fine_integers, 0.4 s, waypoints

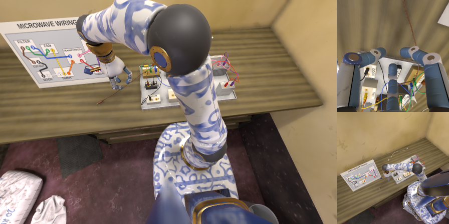R 395 315 957, -1 -2 -100, 96 -28 0, 30, tips 0 -23 147, 20 12 147, -20 12 147. Base. Head -7 66. Camera -1 144 1455, 41 -5 -91, -12 -99 0
39505,31536,95734,24978,18789,-286,3028,0,-2274,14677,1995,1187,14652,-2030,1180,14695,0,0,0,-1205,11495

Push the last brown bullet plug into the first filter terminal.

37753,37098,93693,29015,11425,-225,2997,0,-2256,14672,1961,1176,14640,-2089,1234,14668,-11,6,1,-1205,11488
